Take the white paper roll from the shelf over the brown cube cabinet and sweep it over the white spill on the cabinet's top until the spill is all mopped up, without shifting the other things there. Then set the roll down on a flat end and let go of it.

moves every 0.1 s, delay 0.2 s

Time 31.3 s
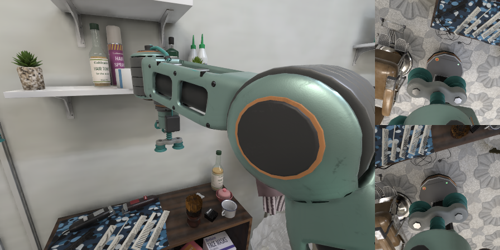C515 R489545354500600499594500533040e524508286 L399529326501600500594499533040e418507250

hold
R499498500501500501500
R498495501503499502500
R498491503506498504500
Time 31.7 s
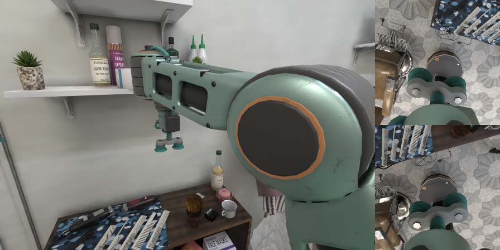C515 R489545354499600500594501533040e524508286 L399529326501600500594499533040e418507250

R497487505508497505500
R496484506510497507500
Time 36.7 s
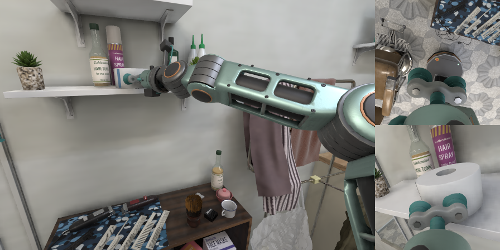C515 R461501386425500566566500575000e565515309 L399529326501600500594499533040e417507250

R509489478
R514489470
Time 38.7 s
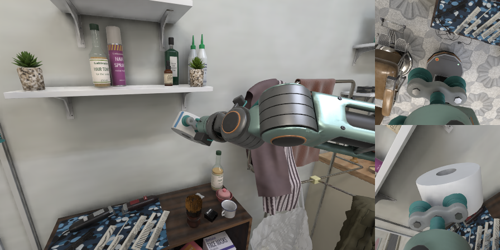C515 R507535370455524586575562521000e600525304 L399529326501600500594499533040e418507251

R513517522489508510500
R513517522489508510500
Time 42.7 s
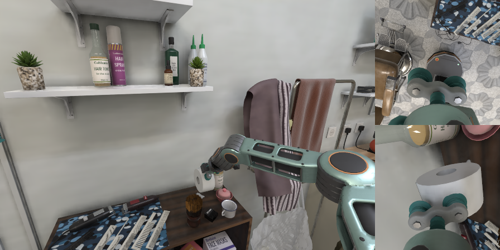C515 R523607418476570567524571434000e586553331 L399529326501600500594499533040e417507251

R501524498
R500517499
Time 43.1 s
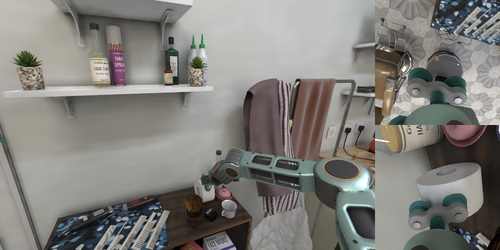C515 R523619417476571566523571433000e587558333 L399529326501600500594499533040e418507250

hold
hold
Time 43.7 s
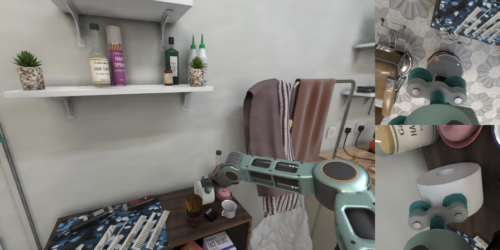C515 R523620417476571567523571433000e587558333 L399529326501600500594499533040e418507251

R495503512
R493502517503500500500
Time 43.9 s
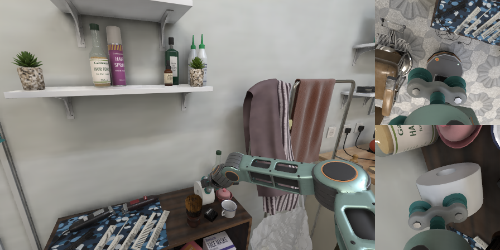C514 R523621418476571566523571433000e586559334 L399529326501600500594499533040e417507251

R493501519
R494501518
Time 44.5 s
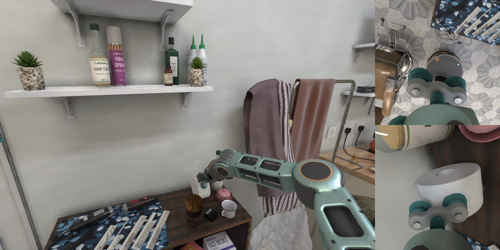C515 R519621429476571566523570433000e576561337 L399529326501600500594499533040e417507251

R491501510
R486501503
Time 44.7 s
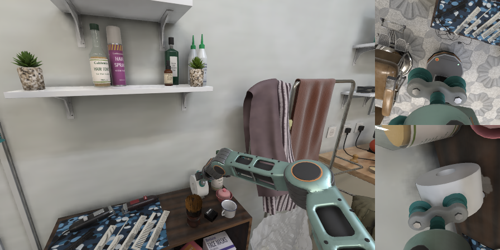C515 R517621432476571566524570433000e572562338 L399529326501600500594499533040e418507251

R481501497
R479501494
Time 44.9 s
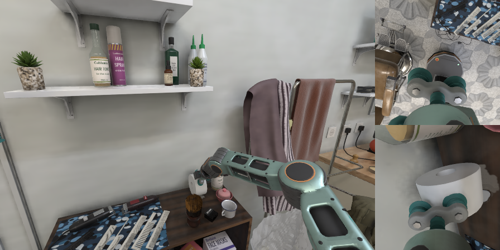C515 R515621433476571567524571433000e569562339 L399529326501600500594499533040e418507251

R480501492
R487501490
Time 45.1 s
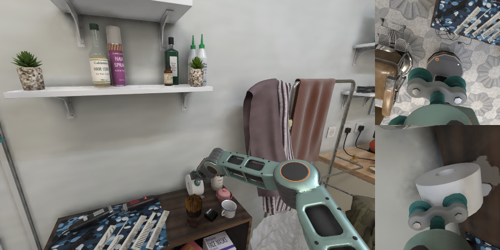C515 R510621431477571567524571433000e567562339 L399529326501600500594499533040e417507251

R496501489
R502501487
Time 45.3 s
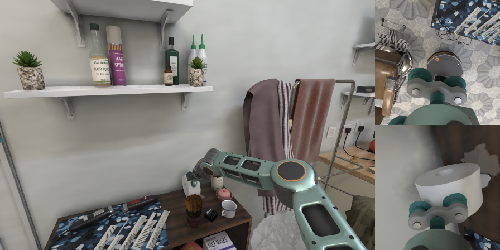C515 R507621429477570567524571434000e566561339 L399529326501600500594499533040e418507251

R505501485
R506500483
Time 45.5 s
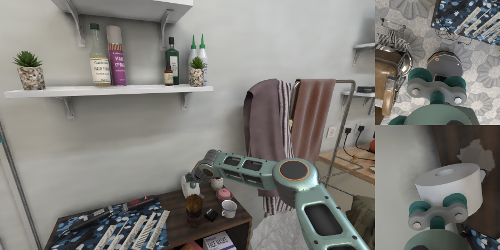C515 R507621426476570567523571434000e568560339 L399529326501600500594499533040e418507251

R507501483
R507501484
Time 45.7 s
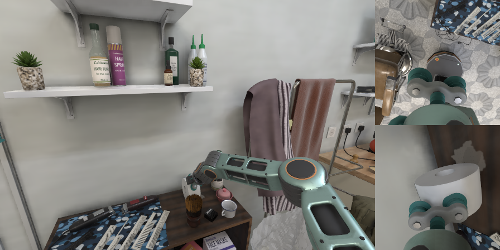C515 R508621422476570567523571434000e572559338 L399529326501600500594499533040e417507251

R507501484
R506501485
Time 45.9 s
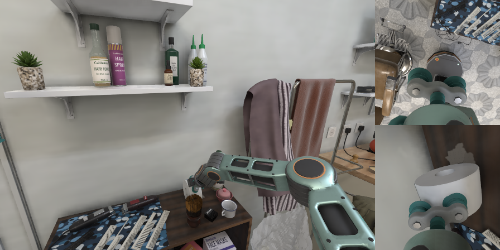C515 R510621418476570567523571434000e575558337 L399529326501600500594499533040e418507251

R505500488
R504495495
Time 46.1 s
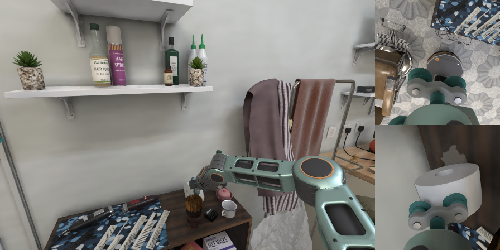C515 R511621415476570567523571434000e578557336 L399529326501600500594499533040e417507251

R502489502
R501483507
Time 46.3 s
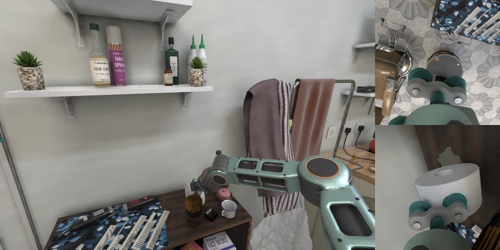C515 R512621413476570567524571434000e580556335 L399529326501600500594499533040e417507251

R502476508
R506465508
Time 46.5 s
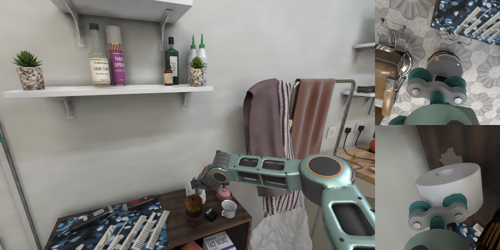C515 R513617414476571567524571433000e579555334 L399529326501600500594499533040e418507250

R509458508
R510456508
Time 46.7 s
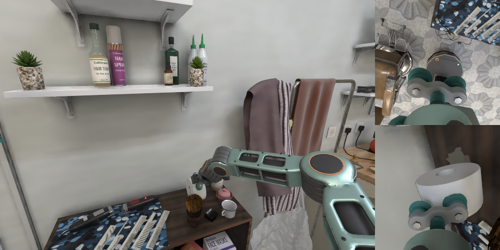C515 R514610416476571567524571433000e579552333 L399529326501600500594499533040e418507250

R510456507
R511456506
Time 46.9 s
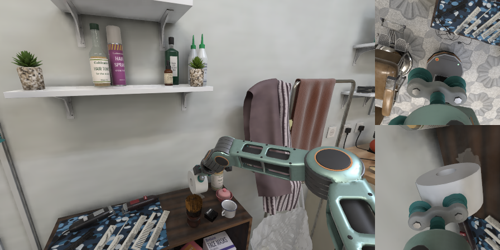C515 R516600418476571567524571433000e579548331 L399529326501600500594499533040e417507251

R512456506
R511456507
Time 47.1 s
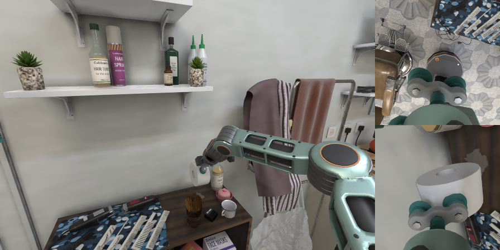C515 R519591419476571567524571433000e580544329 L399529326501600500594499533040e418507250

R510458506
R509466505
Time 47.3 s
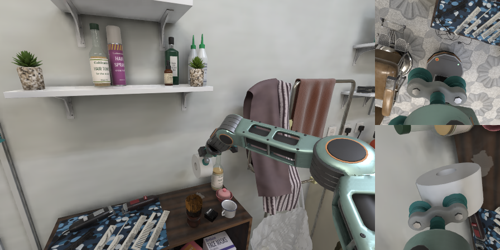C515 R521581421476571566524571433000e578540327 L399529326501600500594499533040e417507251

R506476504
R503488503
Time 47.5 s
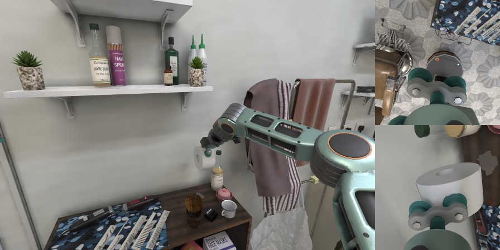C515 R523573422476571566524571433000e577537326 L399529326501600500594499533040e418507251

hold
R500500501
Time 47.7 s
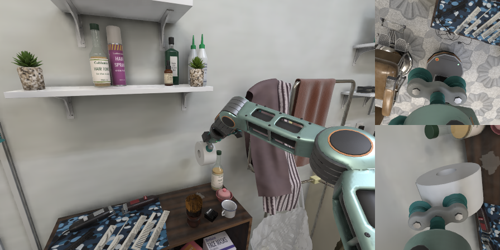C515 R524570422476571566524570433000e576536326 L399529326501600500594499533040e418507251

hold
R500498499
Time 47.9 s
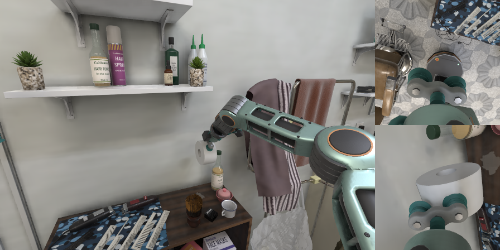C515 R524570422476571566524571433000e576536325 L399529326501600500594499533040e418507250

R500494490506498499500
R500488480509496497500
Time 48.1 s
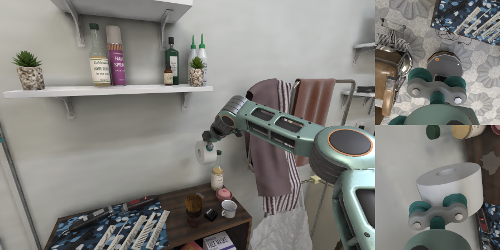C515 R524570422476571566524571433000e576535325 L399529326501600500594499533040e418507250

R500480468511494495500
R499475459513492494500
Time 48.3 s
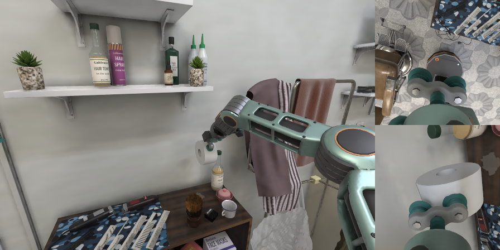C515 R524568418477568569528573438000e581534323 L399529326501600499594499533040e418507250

R499473456514491493500
R498474456514491493500
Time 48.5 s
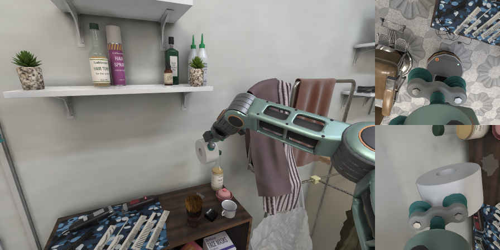C515 R523562409476563574535576446000e587531318 L399529326501600500594499533040e417507251

R495476462515491493500
R493478468515490492500e515495485
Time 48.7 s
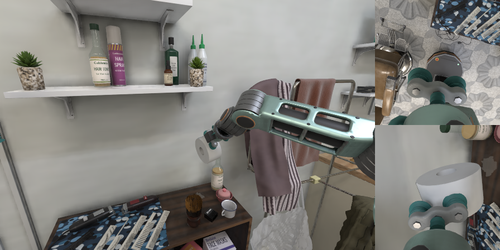C515 R523556399475558578544578456000e592528312 L399529326501600500594499533040e417507251

R490481474515490492500e511497489
R488483479515490493500e508497491
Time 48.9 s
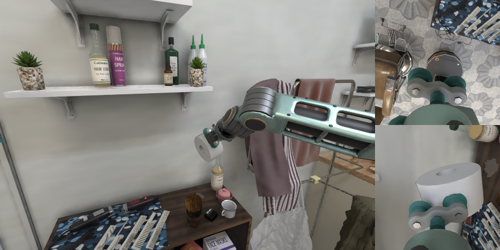C515 R522551392473551581552579467000e595526308 L399529326501600500594499533040e417507251

R487483480515490493500e508498491 L500500500
R488484479515489493500e508500492
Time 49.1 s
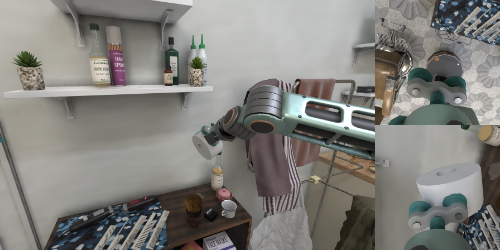C515 R519548387471545584559578479000e597525306 L399529326501600500594499533040e417507251

R488484479515489493500e509500492
R488483479515489493500e508499492
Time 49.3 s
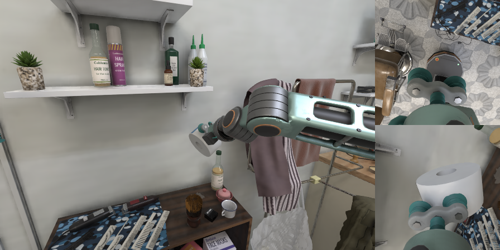C515 R516544382468539586566575491000e598524304 L399529326501600500594499533040e418507250

R488483479514489493500e508503496
R487483479514489493500e509509502
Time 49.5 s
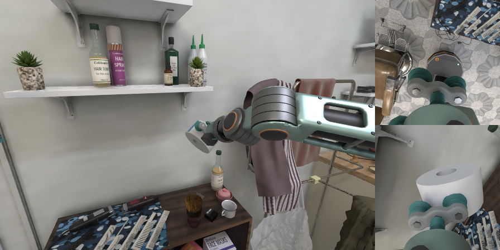C515 R513540377464532588571571503000e599523302 L399529326501600500594499533040e417507250

R487484480514488493500e509509501
R488483481514488493500e507506499
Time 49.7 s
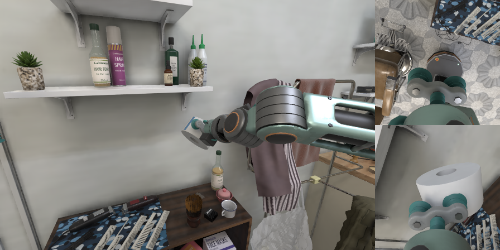C515 R511536373460526588575565515000e600523302 L399529326501600500594499533040e418507251

R486480481515488493500e506508503
R483478482515488493500e503508506
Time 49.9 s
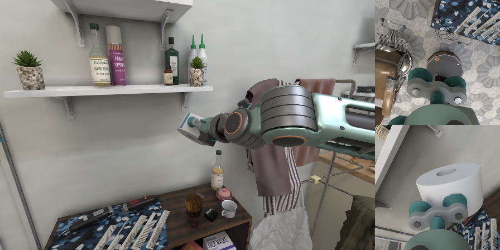C515 R508532368455521587577558526000e601524301 L399529326501600500594499533040e417507250

R481473487514489493500e499502503
R478469490514488493500e494498501
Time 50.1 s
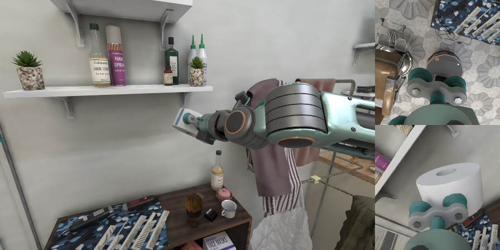C515 R504528364450515585578549538000e601524302 L399529326501600500594499533040e417507251

R476467490515488492500e493497501
R477466490515488492500e493496501
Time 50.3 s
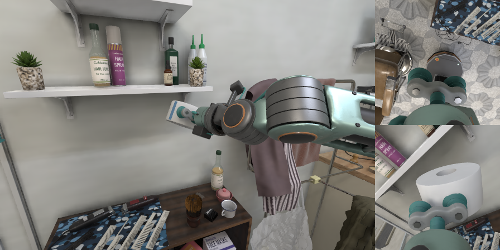C515 R500521362445510583579540547000e599523301 L399529326501600500594499533040e417507250

R478467490514488493500e493496501
R478467490514488493500e492496501
